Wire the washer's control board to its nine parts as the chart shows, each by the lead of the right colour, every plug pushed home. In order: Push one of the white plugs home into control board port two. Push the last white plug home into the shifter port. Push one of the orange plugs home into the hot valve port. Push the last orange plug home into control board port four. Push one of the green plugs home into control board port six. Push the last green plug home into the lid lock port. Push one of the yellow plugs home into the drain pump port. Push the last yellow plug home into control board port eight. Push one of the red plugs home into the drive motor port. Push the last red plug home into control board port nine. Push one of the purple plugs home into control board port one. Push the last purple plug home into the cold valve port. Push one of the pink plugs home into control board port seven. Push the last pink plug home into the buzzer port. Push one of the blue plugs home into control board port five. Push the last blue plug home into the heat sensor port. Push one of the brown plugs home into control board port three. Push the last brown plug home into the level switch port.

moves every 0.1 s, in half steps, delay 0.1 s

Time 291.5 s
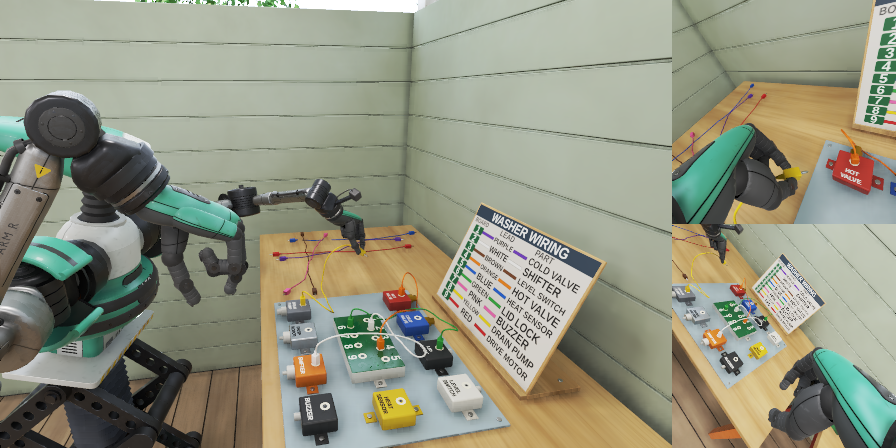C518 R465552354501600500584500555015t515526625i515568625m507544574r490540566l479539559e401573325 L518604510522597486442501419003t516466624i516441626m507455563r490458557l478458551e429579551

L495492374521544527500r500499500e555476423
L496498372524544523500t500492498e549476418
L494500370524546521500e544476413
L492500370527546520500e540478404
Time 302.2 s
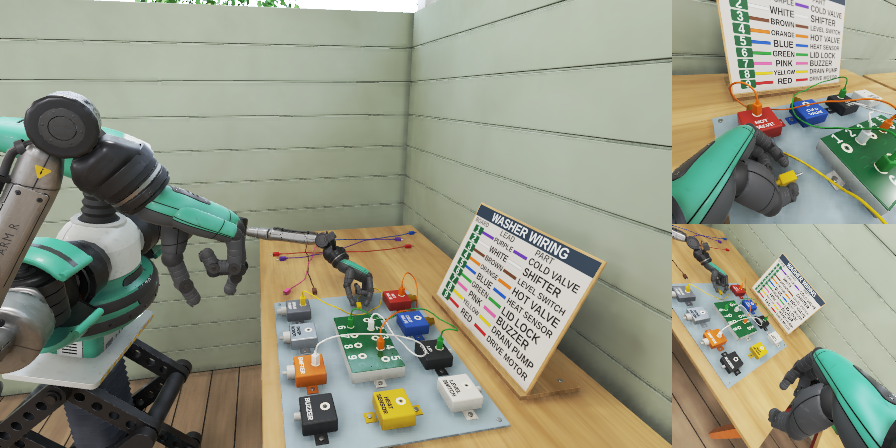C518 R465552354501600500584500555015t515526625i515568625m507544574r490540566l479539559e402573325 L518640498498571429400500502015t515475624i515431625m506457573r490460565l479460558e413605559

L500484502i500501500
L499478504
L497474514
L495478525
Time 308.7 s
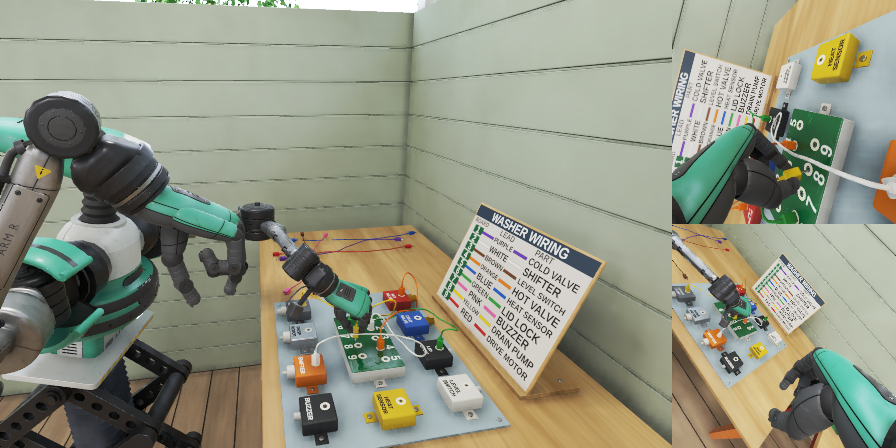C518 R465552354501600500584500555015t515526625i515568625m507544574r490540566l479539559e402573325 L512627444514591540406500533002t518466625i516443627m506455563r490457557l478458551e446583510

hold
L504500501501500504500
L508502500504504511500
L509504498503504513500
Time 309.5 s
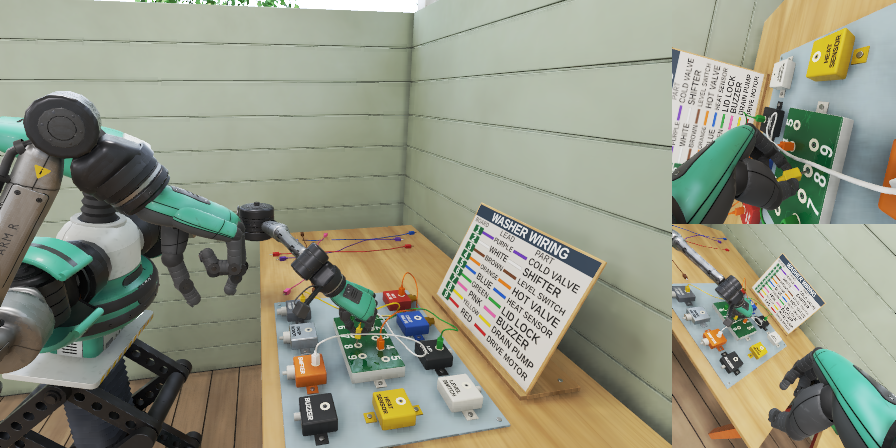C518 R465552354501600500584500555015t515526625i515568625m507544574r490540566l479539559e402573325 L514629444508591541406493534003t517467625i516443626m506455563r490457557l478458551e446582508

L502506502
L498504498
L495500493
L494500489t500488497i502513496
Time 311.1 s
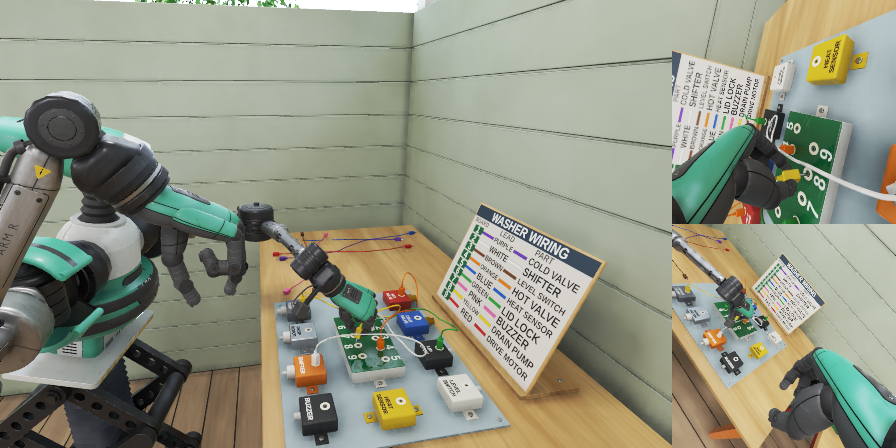C518 R465552354501600500584500555015t515526625i515568625m507544574r490540566l479539559e402573325 L514626442509591541406493534003t514467625i516443626m506455563r490457557l478458551e446581506

L503492505
hold
hold
hold
L496506501497494487500
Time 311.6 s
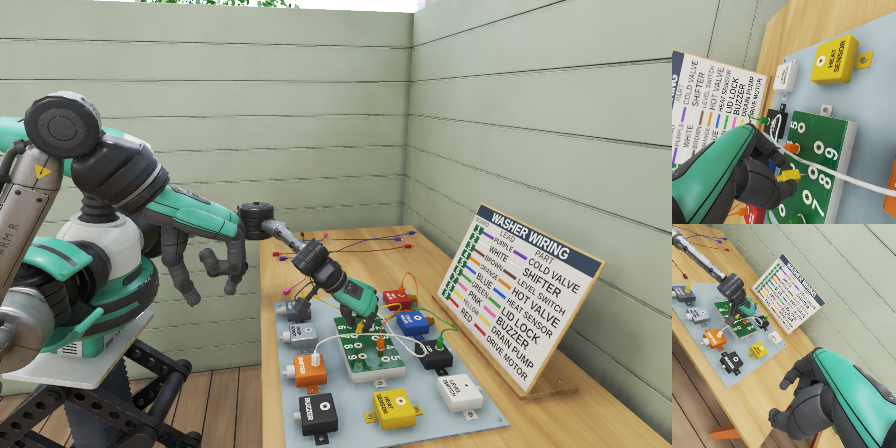C518 R465552354501600500584500555015t515526625i515568625m507544574r490540566l479539559e402573325 L514625443509591541406493534003t514467625i516443626m506455563r490457557l478458551e446581507

L491512502493490474500
L491514504492492478500t502488497
L497510504
L504506503t502489497
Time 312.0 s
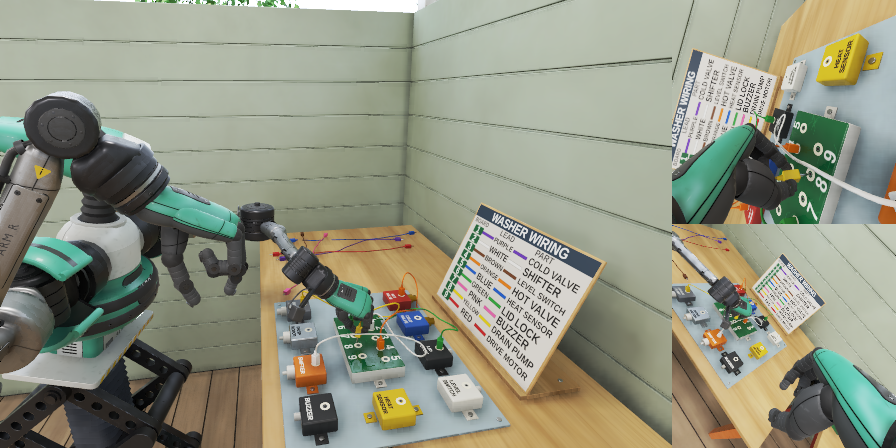C518 R465552354501600500584500555015t515526625i515568625m507544574r490540566l479539559e402573325 L513627443518591538405506530003t514467625i516443626m506455563r490457557l478458551e445583511

L505506503t501489497
L503508505
L503508507
L501506504
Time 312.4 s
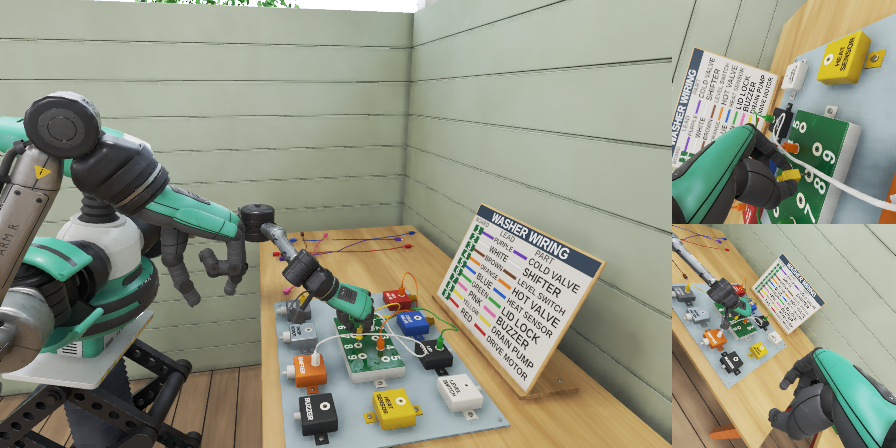C518 R465552354501600500584500555015t515526625i515568625m507544574r490540566l479539559e402573325 L514629444518591538405506530003t515467625i516444626m506455563r490457557l478458551e445584511

L500504500
L497504495
L496500491
L494500491t502488497i502512496
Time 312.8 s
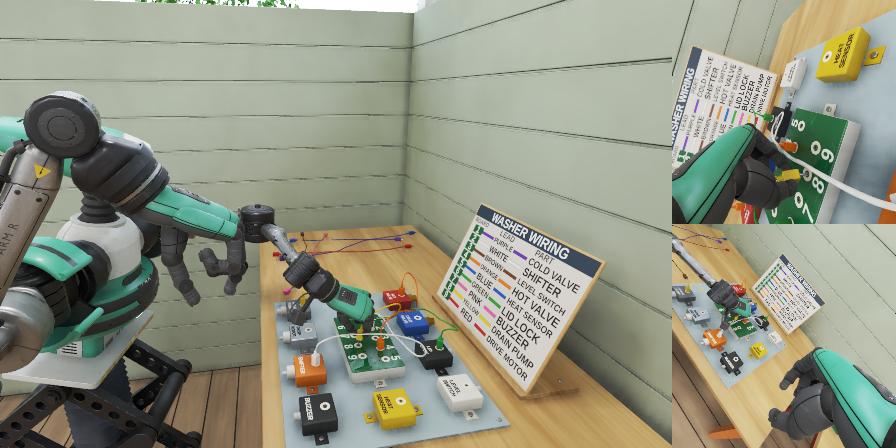C518 R465552354501600500584500555015t515526625i515568625m507544574r490540566l479539559e402573325 L514630444518591538405506530003t514467625i516444626m506455563r490457557l478458551e445584510

L494500491t502486496i502514495
L496500491t503484495i503516494r500500499
L496500491t502483495i503518494e502494492
L495500493t503481494i504519493
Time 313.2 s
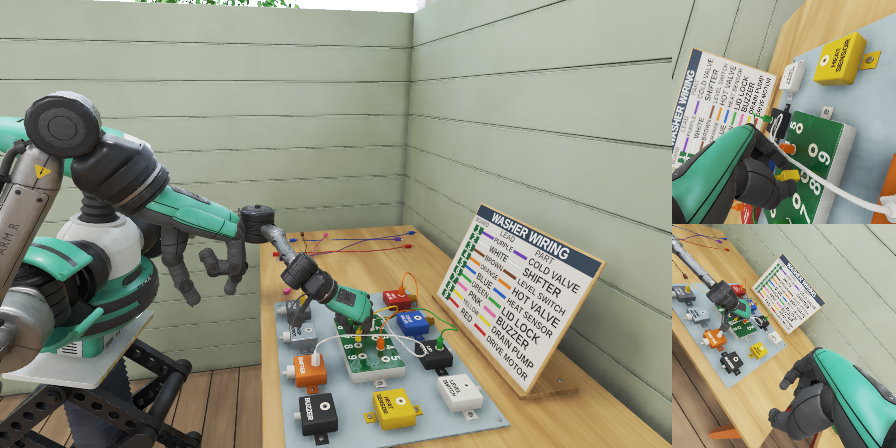C518 R465552354501600500584500555015t515526625i515568625m507544574r490540566l479539559e402573325 L514629442518591538405506530002t514467625i516443626m506455563r490457556l478458551e445584509

Lt503480493i504521492
Lt503480493i503522491
hold
Lt504482495i504519493
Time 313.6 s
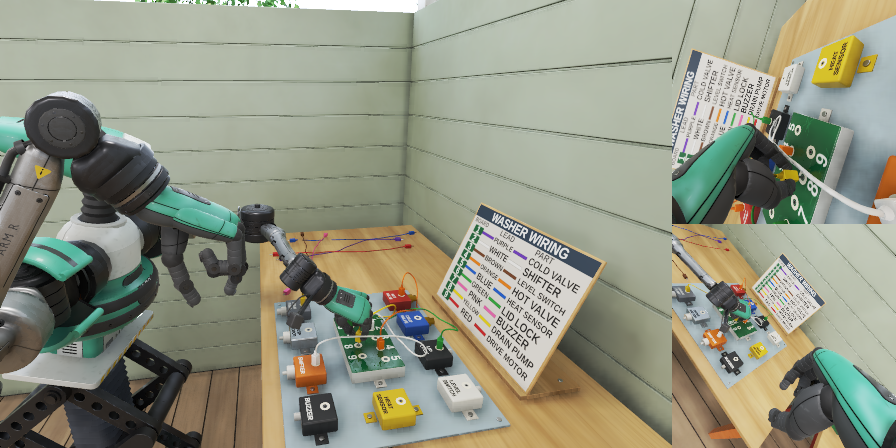C518 R465553354501600500584500555015t515526625i515568625m507544574r490540566l479539559e402573325 L513630441518591538405506530002t513466625i516443627m506455563r490457556l478458551e446584509

Lt503488496i502514495
L500500500t503489497i502513496
Lt503486496i500516494
Lt503487497i502514496
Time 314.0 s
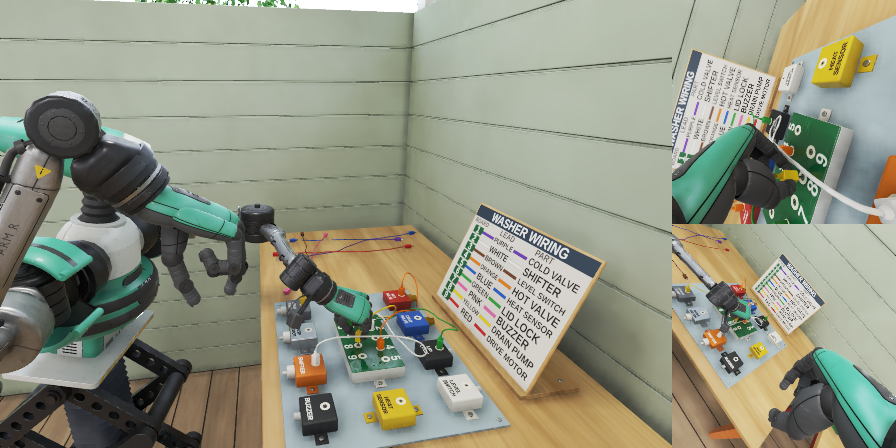C518 R465552354501600500584500555015t515526625i515568625m507544574r490540566l479539559e402573325 L513630441518591538405506530003t513467625i516443627m506455563r490457556l478458551e446584509

L498502502
hold
L498506502t503485496i503516495
L498508502t503483495i503518494
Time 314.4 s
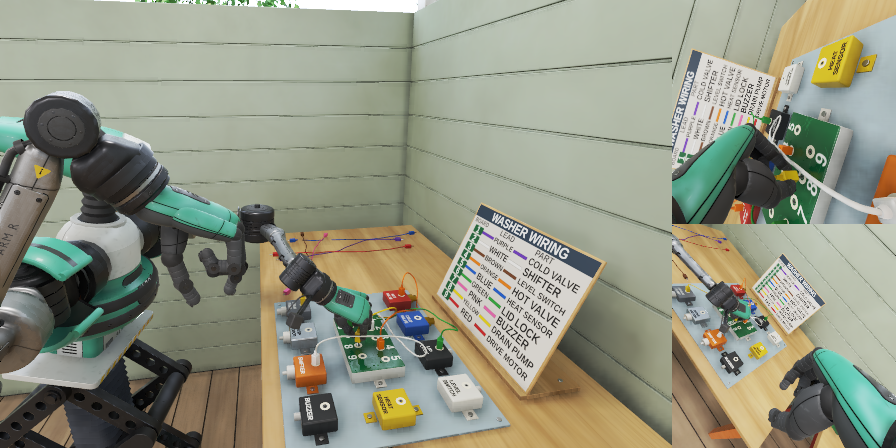C518 R465552354501600500584500555015t515526625i515568625m507544574r490540566l479539559e402573325 L513630441518591538405506530003t513467625i516444627m506455563r490457556l478458551e445584509

L498510502t503481494i503520493
L498512502t504479493i503522491
L498512502t504477492i504524490
L498512502t505475491i505525489
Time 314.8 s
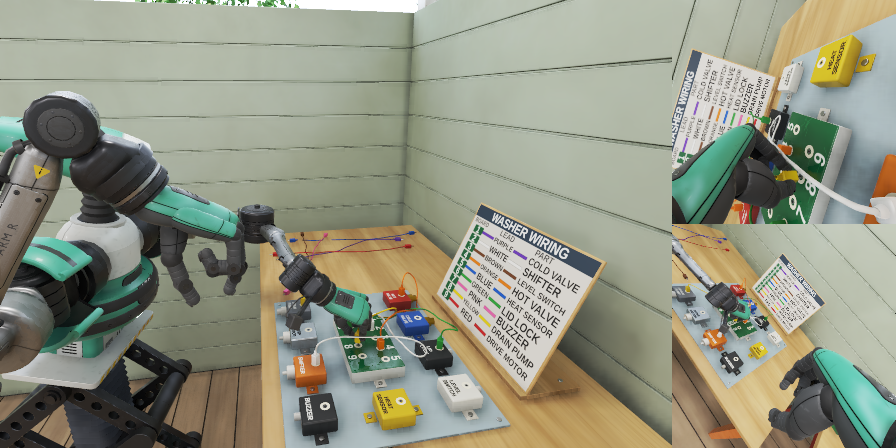C518 R465552354501600500584500555015t515526625i515568625m507544574r490540566l479539559e402573325 L513631441518591538405507530002t513467625i518444627m506455563r490457556l478458551e445584509

hold
hold
hold
hold
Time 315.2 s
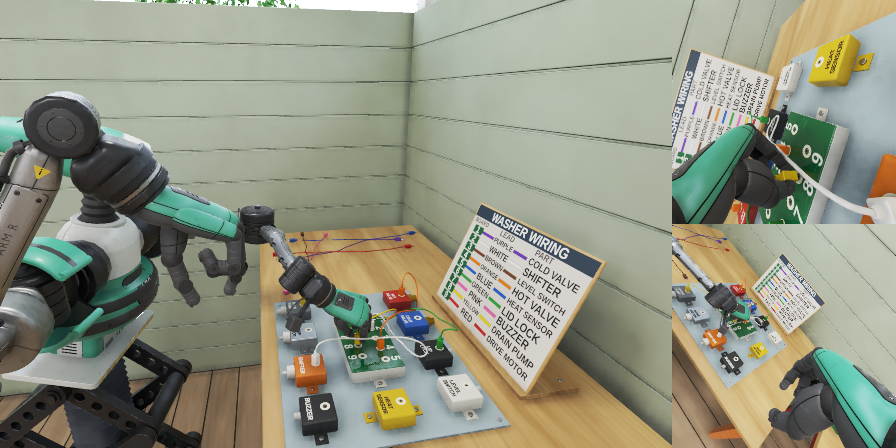C518 R465552354501600500584500555015t515526625i515568625m507544574r490540566l479539559e402573325 L513631441518591538405507530002t511466625i516444627m506455563r490457556l478458551e445585509

L499502504486500507500t505477492i504523491
L501498504471500514500t504487496i502512496m500500502r500501504l501501503
L503496507466500517500t504499499i500497499m500501507l501503505
L503492507470500516500t504505500i498489500m500503509r500502508l501502507
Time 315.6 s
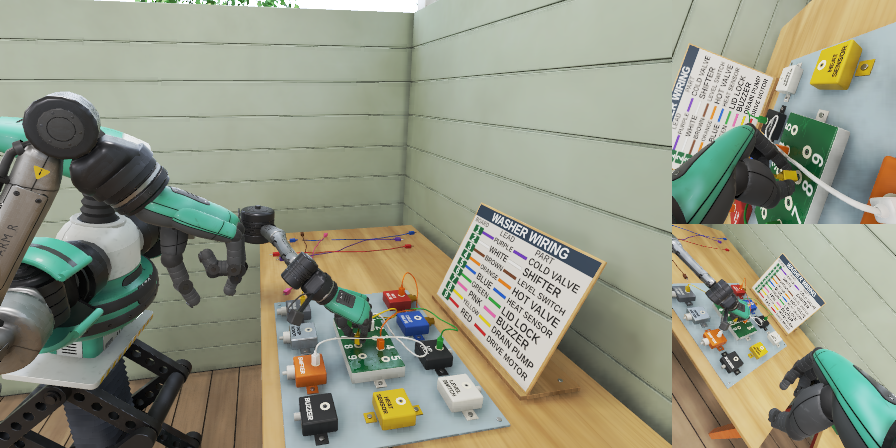C518 R465553354501600500584500555015t515526625i515568625m507544574r490540566l479539559e402573325 L513631441513595527404505529002t511466625i516443627m506455564r490458558l478459552e445586514

L499476506481500512500t504506499i499491498m500501505r500501507
L499462504492500509500i499493498m500500502l500500504
L498468502t500502500i500499499m500500502
L500486502502502502500i500501500m500500502r500500501
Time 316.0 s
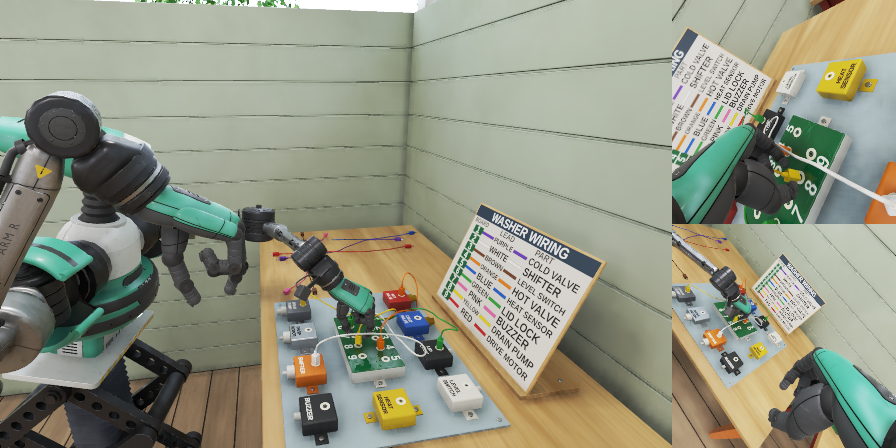C518 R465552354501600500584500555015t515526625i515568625m507544574r490540566l479539559e402573325 L513626442505599516404500529011t516471624i515434625m507457571r490459565l479461559e444585516

Lm500500502
L502500500500500500500m500499502
hold
hold
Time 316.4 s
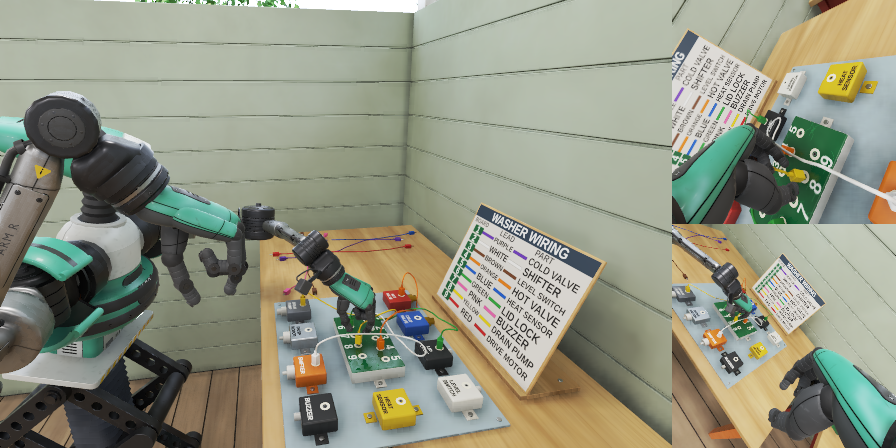C518 R465552354501600500584500555015t515526625i515568625m507544574r490540566l479539559e402573325 L513626442505599517404500529010t515471625i515435625m507457574r490459566l479461559e444585516

L498498502498500498500t500495500i500504500
L498498502497502493500e500496512
L498500502498502491500t500495500i501504500
L498500502498502491500t500495500i501505500
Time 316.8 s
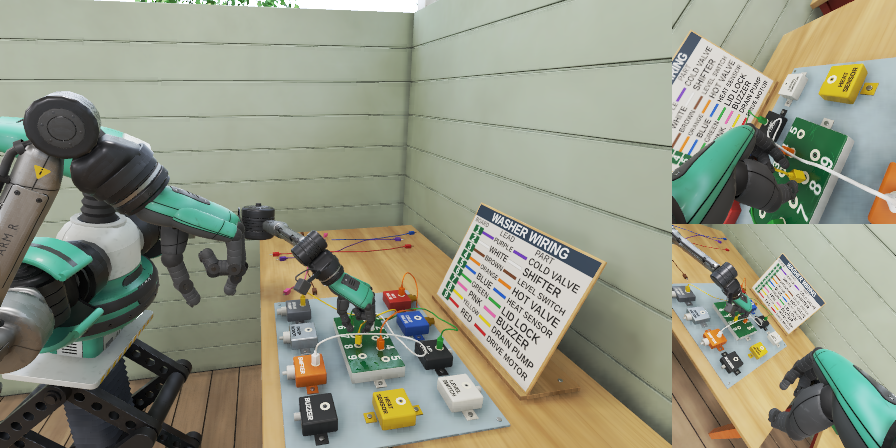C518 R465553354501600500584500555015t515526625i515568625m507544574r490540566l479539559e402573325 L513625442508598515405503530005t515467625i515438625m507456574r490459566l479461559e444585518

L500500502497502493500t500495500
L500500502497502493500i500504500
L500502502499500496500t500493498i500507498m500500499r500500499
L498504502t500499500i500502500m499500500r500501500
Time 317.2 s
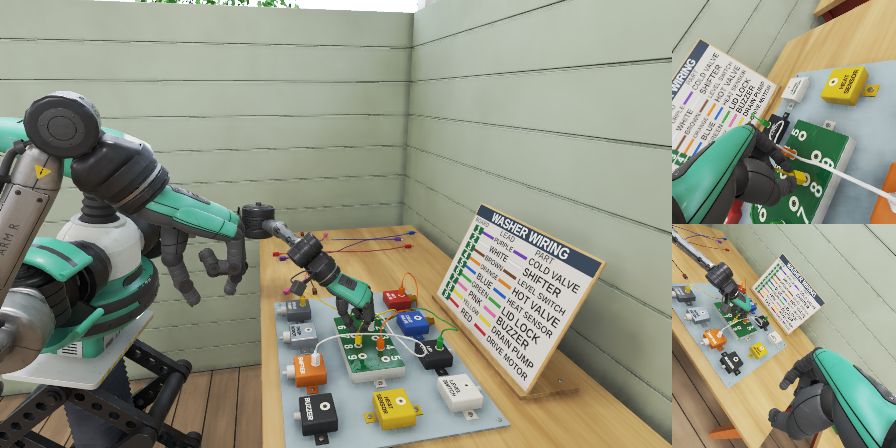C518 R465552354501600500584500555015t515526625i515568625m507544574r490540566l479539559e402573325 L513625442513598514405508531000t515462625i516443625m507456574r490459566l479461559e444586520

L500508500
L500512500t500501500
L500516502t500495498i501505498m500500499r500499499l500500499
L498518502t500495499i500504499m501500497r500500497l500500498
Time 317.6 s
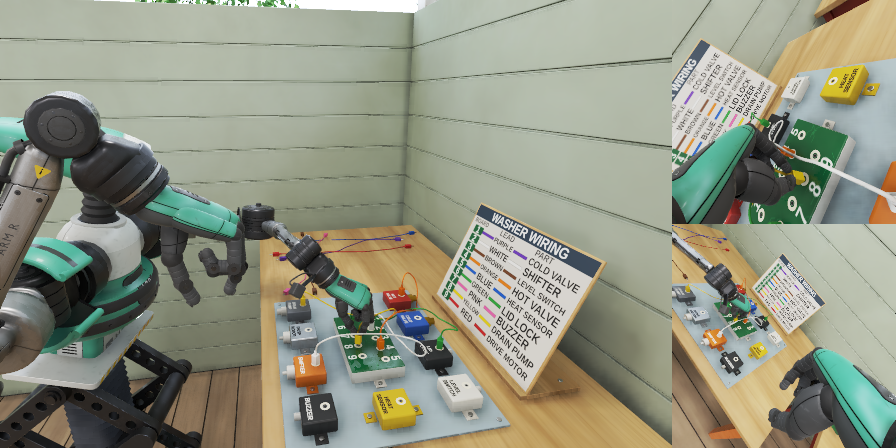C518 R465552354501600500584500555015t515526625i515568625m507544574r490540566l479539559e402573325 L513627442513598514405509531000t515461624i516444625m506457574r490460566l479461559e444587520

L498526502t500496499
L498532502t501496499i501504499m500500497r500500497l501500497
L499532504m500500497r500499497
L501526506t501498500i501504499m500500497l500499498
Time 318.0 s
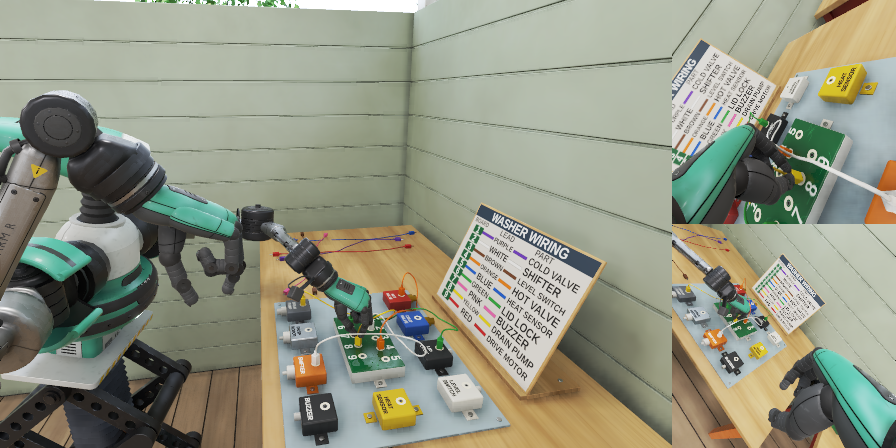C518 R464552354501600500584499555015t515526625i515568625m507544574r490540566l479539559e402573325 L512629442515598513405510531000t515460624i516444625m506456571r490460563l479461557e443588520

L501526504t500499500i500503499
L499526504i500502499m500500501r500499500
Lt501500500r500500501l501501501
Li500502500r500500502l501501502
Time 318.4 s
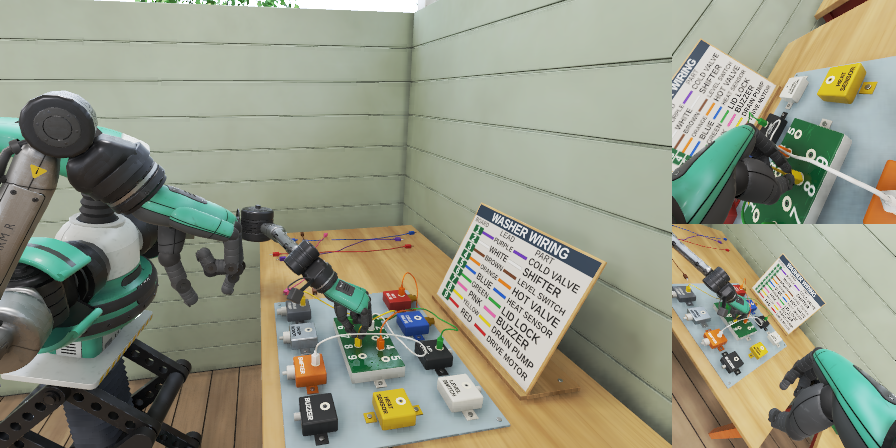C518 R464552354501600500584499555015t515526625i515568625m507544574r490540566l479539559e402573325 L512629442515598513405510531000t514459624i516443625m507456570r490459562l479460556e443588520

Lt501499500i501504500m500500501
Lt501496499i501506499m500500499r499500500l500499500
Lt501497499i501505498m500500498r500499498l500499498
L500518502503500507500t501498499i500503498r500500498l500500499
L500502500504500509500t501505500i500497499m500500501r500500501l500501501
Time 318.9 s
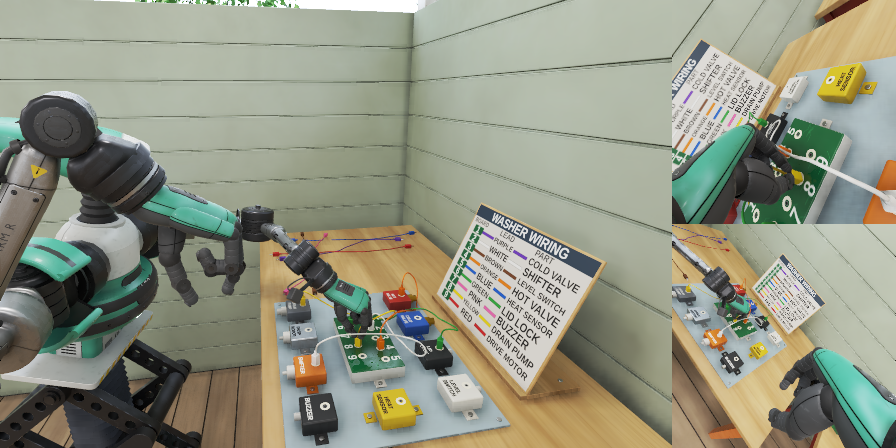C518 R464552354501600500584499555015t515526625i515568625m507544574r490540566l479539559e402573325 L512629442515598513405510531000t514459624i516444625m507456569r490459562l479460556e443588520

L502488498503498513500t501513501i499491500m500501504l500500502
L503476496503498513500t500515501i499489500m500500505r500499503l500500502
L499474496504500511500t500512501i499490501m500501503r500500502l500500502
L496484497m500500502r500500502
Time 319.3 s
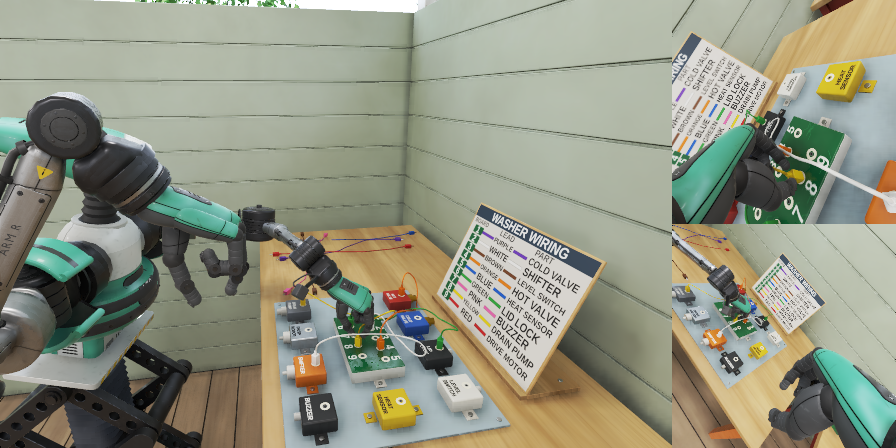C518 R465553354501600500584500555015t515526625i515568625m507544574r490540566l479539559e402573325 L512626441507599516405502530010t515471624i515435625m507457573r490459564l478460557e445585517

Lt500502500i500499500
Lr500501501l501500501
Lr500501501
L500496498
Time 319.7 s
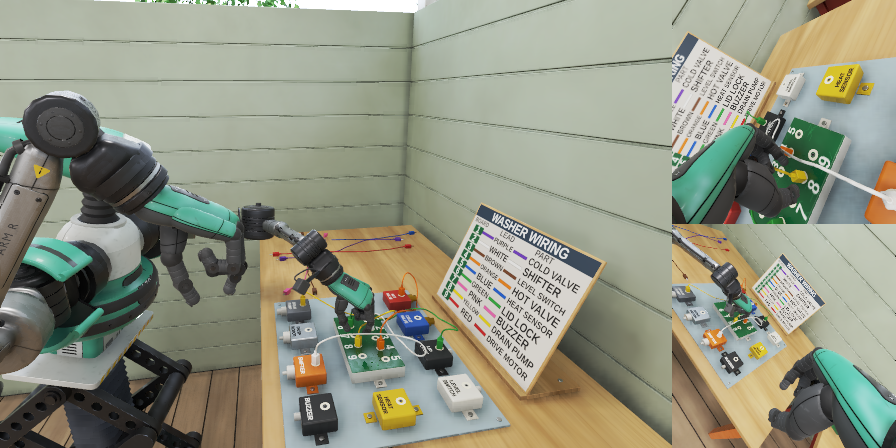C518 R465552354501600500584500555015t515526625i515568625m507544574r490540566l479539559e402573325 L512625441505598517405500531015t515474624i515432625m507457574r490460565l479461559e445585516

L498486498
L499474496e500482498
L499454496498496500500e501472494
L504438499496492501500
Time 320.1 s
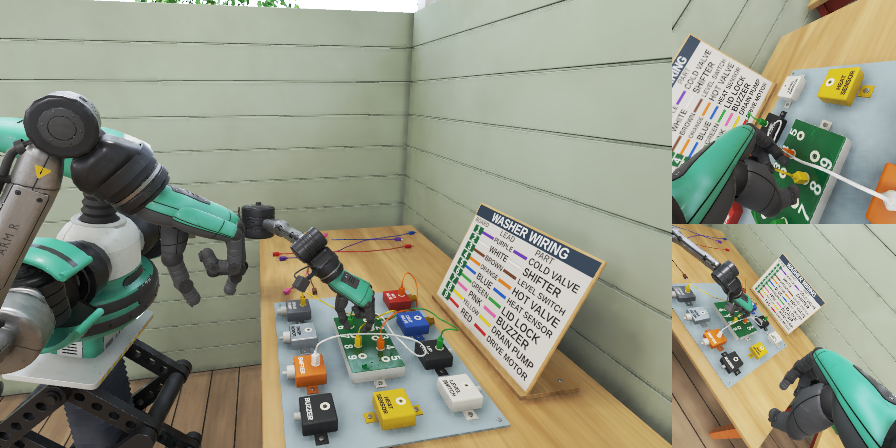C518 R465552354501600500584500555015t515526625i515568625m507544574r490540566l479539559e402573325 L512622441505598516405500531015t515475624i515432625m507457574r490460566l479460559e445582516

L514436513493482503500
L525444528489470502500
L536456544485456501500
L542462556482448500500
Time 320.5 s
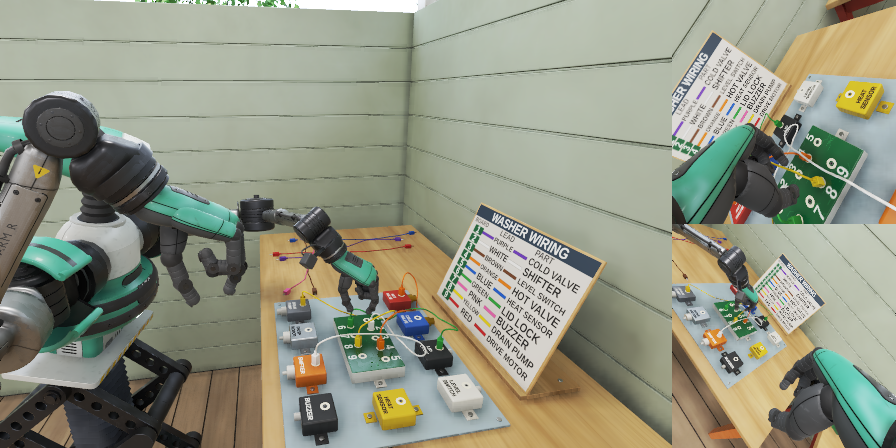C518 R465552354501600500584500555015t515526625i515568625m507544574r490540566l479539559e401573325 L515610444502599511401500515015t515475624i515432625m507457574r490460566l479460559e445577514

L545466560480444500500
L547466561480444498500
L545468560480444496500
L543468560481444492500e500480500
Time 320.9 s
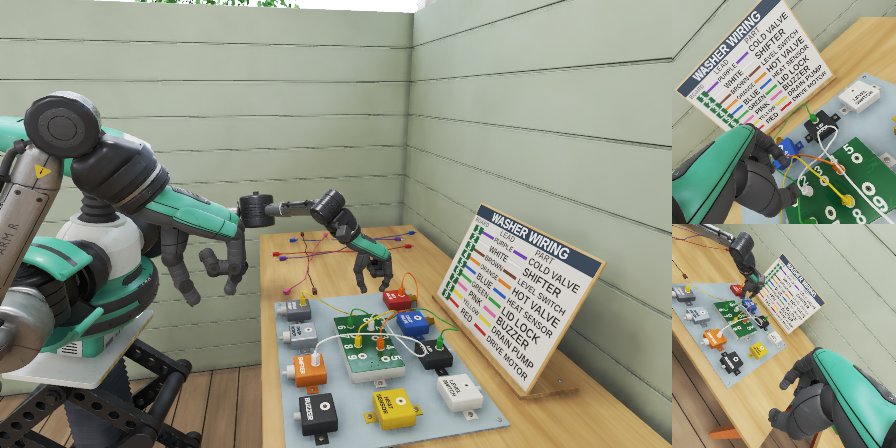C518 R465552354501600500584500555015t515526625i515568625m507544574r490540566l479539559e402573325 L524603455500600497403499477015t515475624i515432625m507457574r490460566l479460559e445575514

L543466560482444490500
L543466560484446491500
L543466560484446489500
L541468559486444487500
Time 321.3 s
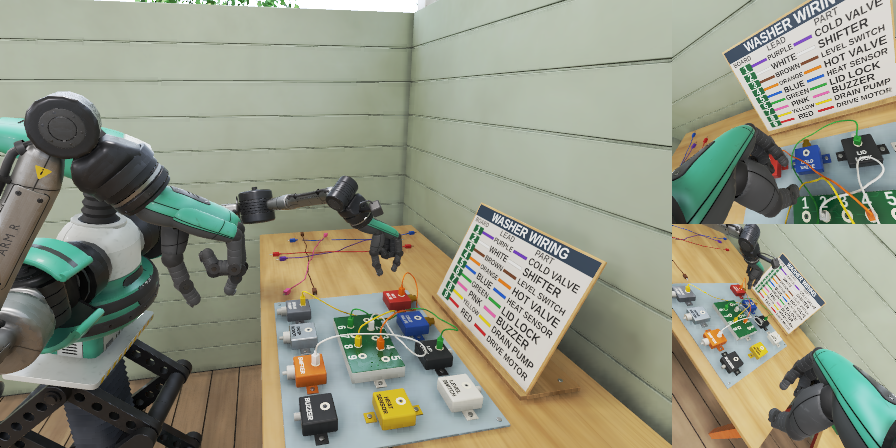C518 R465552354501600500584500555015t515526625i515568625m507544574r490540566l479539559e402573325 L534597467509599486419499442015t515475624i515432625m507457574r490460566l479460559e445572512

L539468559487444485500
L537470557487446483500
L529478565490446480500
L515492577490446478500
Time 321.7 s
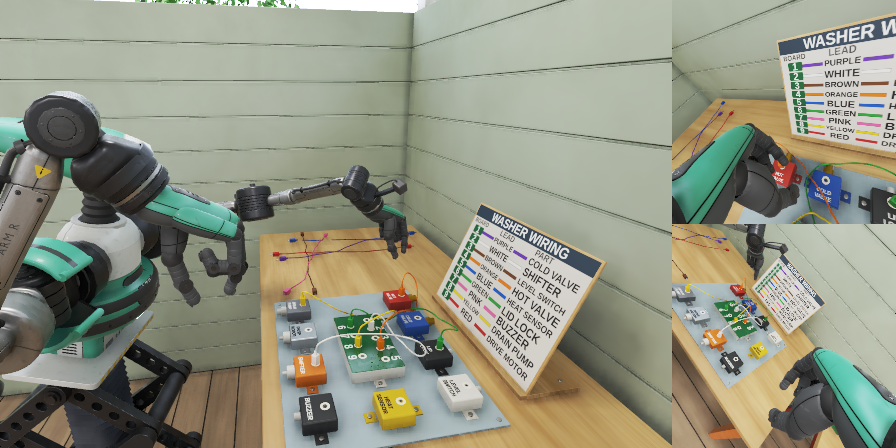C518 R465552354501600500584500555015t515526625i515568625m507544574r490540566l479539559e402573325 L542590479526595483447499415015t515475624i515432625m507457574r490460566l479460559e445568508

L493512594491450474500e495524574
L474530607492452470500e486540609
L459542618492454468500e473548623
L453546619495456466500e465550613
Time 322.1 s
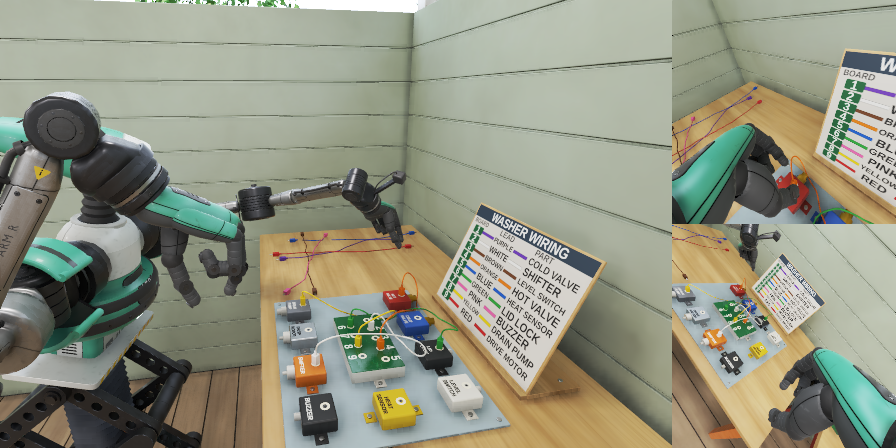C518 R465552354501600500584500555015t515526625i515568625m507544574r490540566l479539559e402573325 L541593498549587490479500402015t515475624i515432625m507457574r490460566l479460559e442575526

L454544613498458469500e460544596
L459542600500460471500e462538574
L470534576501470478500
L479522551501480486500
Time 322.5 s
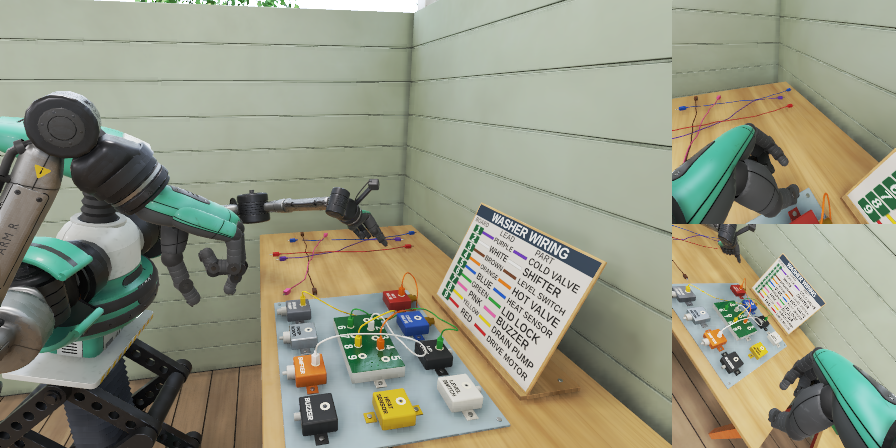C518 R465552354501600500584500555015t515526625i515568625m507544574r490540566l479539559e402573325 L534601521567574505508500400015t515475624i515432625m507457574r490460566l479460559e435583542

L488510526501490494500
hold
hold
hold
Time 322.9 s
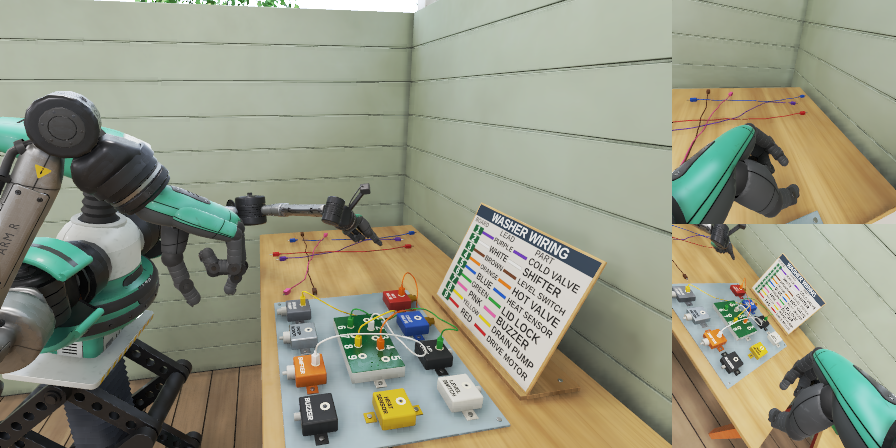C518 R465552354501600500584500555015t515526625i515568625m507544574r490540566l479539559e402573325 L532603526570571510514500401015t515475624i515432625m507457574r490460566l479460559e433584544

hold
B501502500
B503509500
B505520500
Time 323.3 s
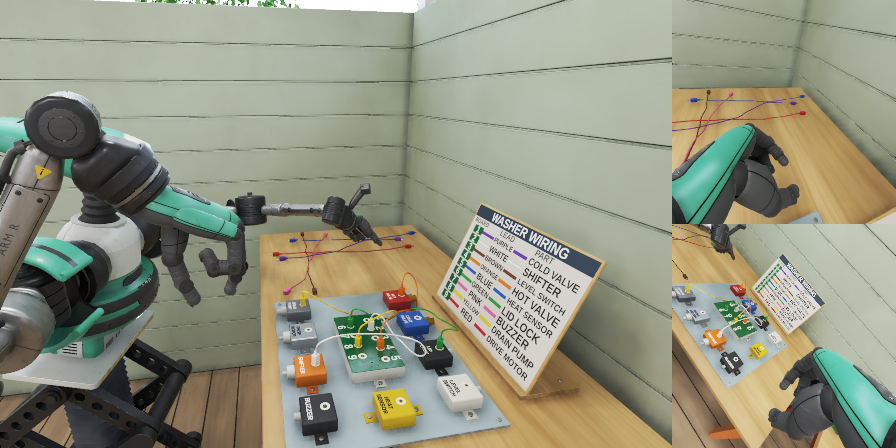C518 R465553354501600500584499555015t515526625i515568625m507544574r490540566l479539559e402573326 L532602526570571510514500401015t515475624i515432625m507457574r490460566l479460559e434584545

B508531500
L502504511 B511540500
B514549499
B516557499
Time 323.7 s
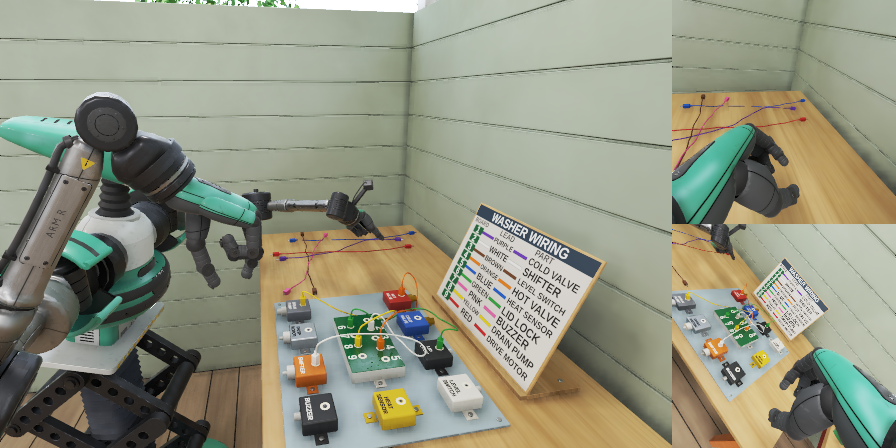C518 R469552370501600500584499555015t515526625i515568625m507544574r490540566l479539559e406573341 L536603542570571510514500401015t515475624i515432625m507457574r490460566l479460559e438584560

B518563499
B519567500
B519569499
B519570499
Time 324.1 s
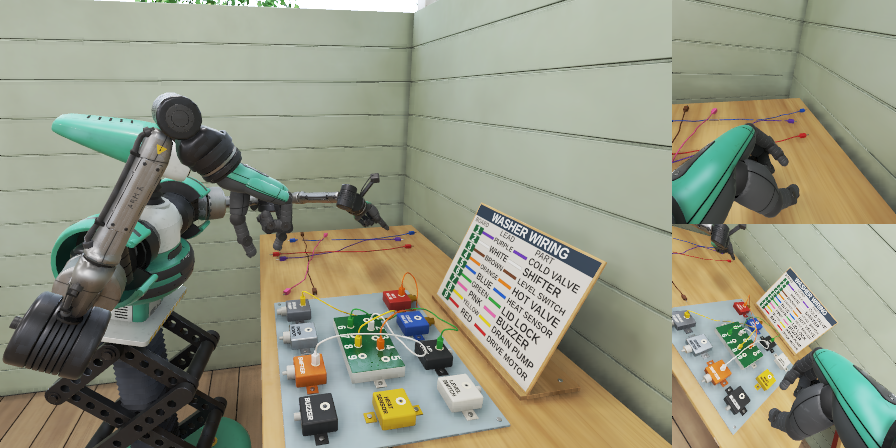C518 R476552397501600500584500555015t515526625i515568625m507544574r490540566l479539559e413573368 L543603568570571510514500401015t515475624i515432625m507457574r490460566l479460559e445584587

B519569499
B519567500
B517562500
B515556500
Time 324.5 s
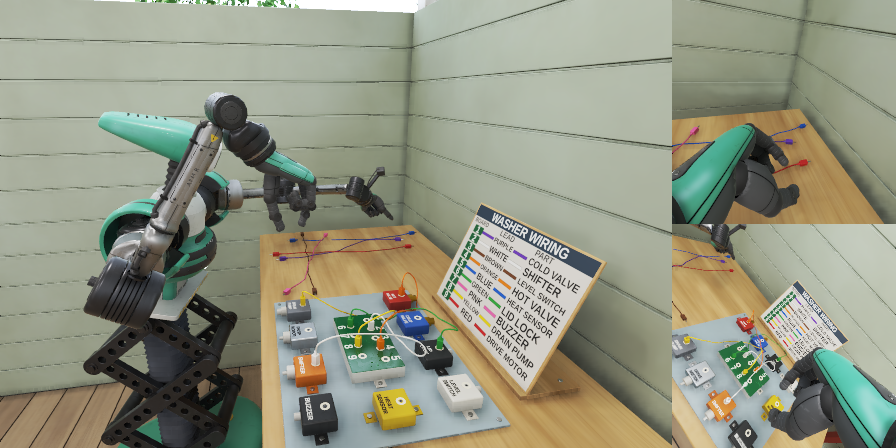C518 R483552424501600500584500554015t515526625i515568625m507544574r490540566l479539559e419573395 L550603596570571509514499401015t515475624i515432625m507457574r490460566l479460559e452584614

B513548500
B511539500
B508529499
B505518499
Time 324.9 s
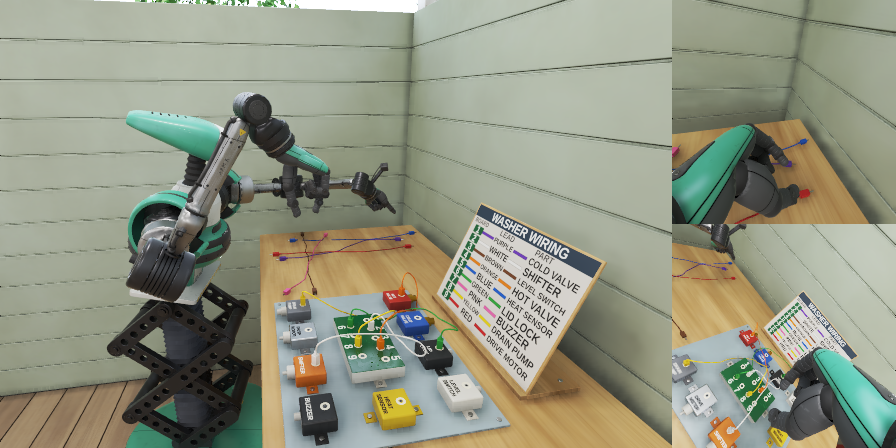C518 R487552441501600499584500554015t515526625i515568625m507544574r490540566l479539559e424573412 L555603612570571509514499401015t515475624i515432625m507457574r490460566l479460559e456584630

hold
hold
hold
hold
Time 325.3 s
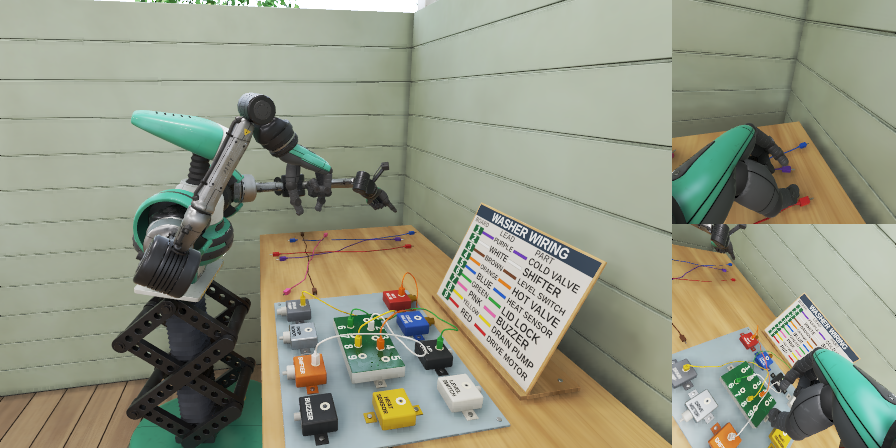C518 R487553441501600500584499554015t515526625i515568625m507544574r490540566l479539559e424573413 L555602613570571509514500401015t515475624i515432625m507457574r490460566l479460559e457584632

hold
hold
hold
hold
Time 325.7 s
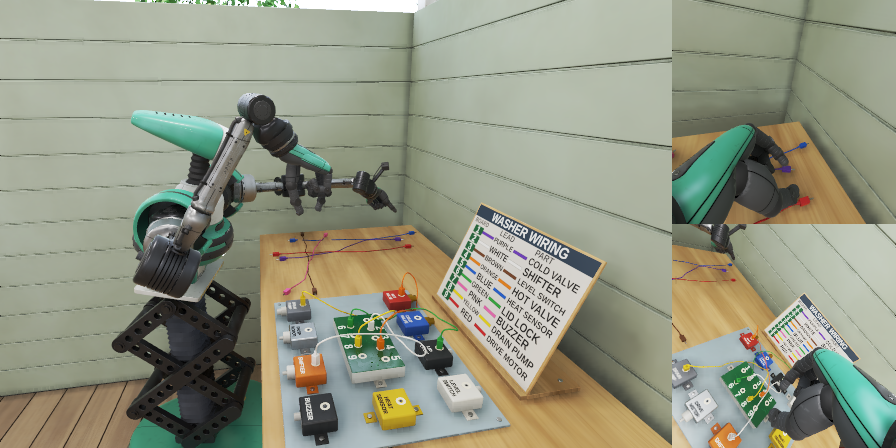C518 R487552442501600500584500554015t515526625i515568625m507544574r490540566l479539559e424573413 L555603614570571509514500401015t515475624i515432625m507457574r490460566l479460559e457584632

L500508498
L502520500
L506538501
L510550502
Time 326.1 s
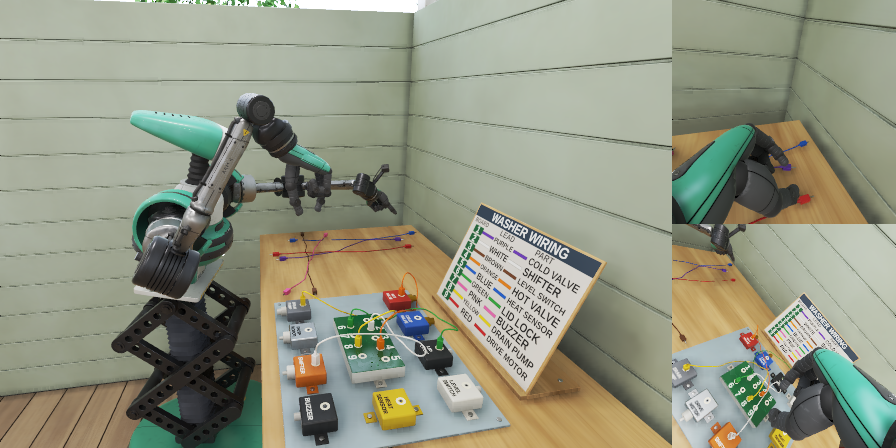C518 R487552442501600500584500554015t515526625i515568625m507544574r490540566l479539559e424573413 L556606613570571509514500401015t515475624i515432625m507457574r490460566l479460559e457586632

L512564500
L512570500
L512574500502500500500e502524488
L512574500e502522488
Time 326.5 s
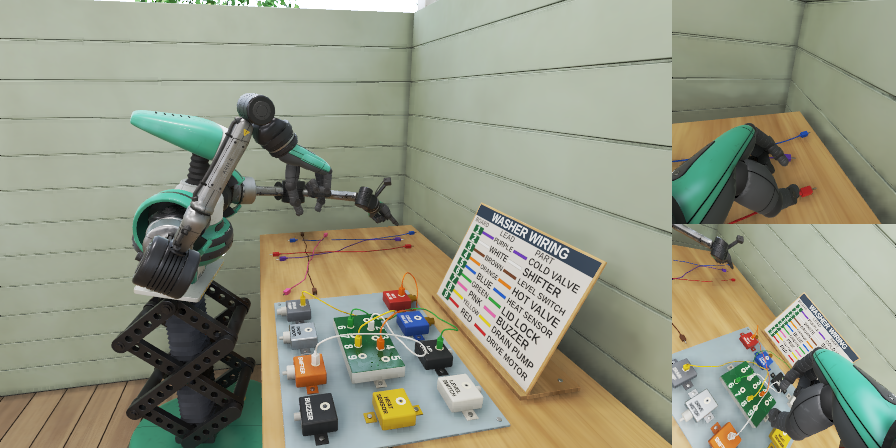C518 R487552442501600500584500554015t515526625i515568625m507544574r490540566l479539559e424573413 L558621613570571510514500401015t515475624i515432625m507457574r490460566l479460559e457591630

L512566500500500498500e503522486
L508560502e502524488
L506542501e502516490
L504532501
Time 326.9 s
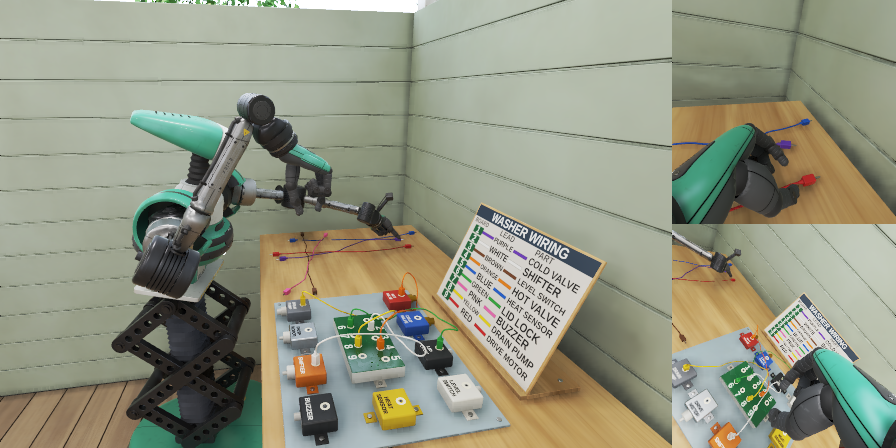C518 R487552442501600500584500554015t515526625i515568625m507544574r490540566l479539559e424573413 L560633613570571510514500401015t515475624i515432625m507457574r490460566l479460559e458596627

hold
L500504500
hold
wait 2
L507502504
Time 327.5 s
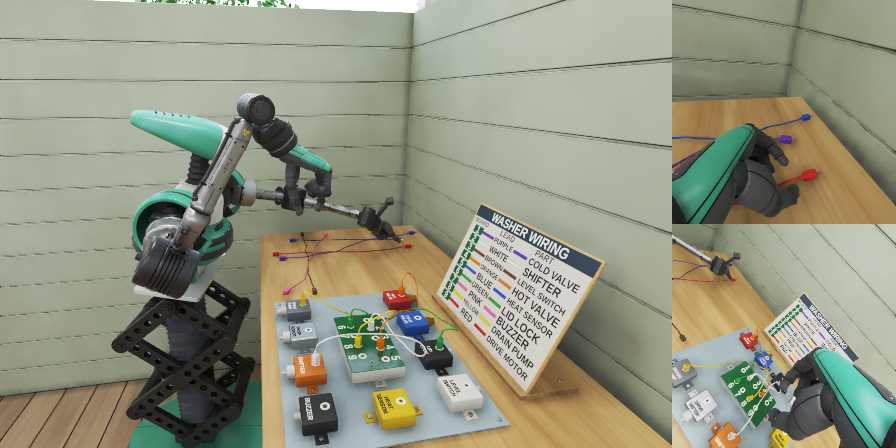C518 R487552442501600500584500554015t515526625i515568625m507544574r490540566l479539559e424573413 L561635613570571510514500401015t515475624i515432625m507457574r490460566l479460559e458596627

L515506505
L527512508
L535518507
L537522510
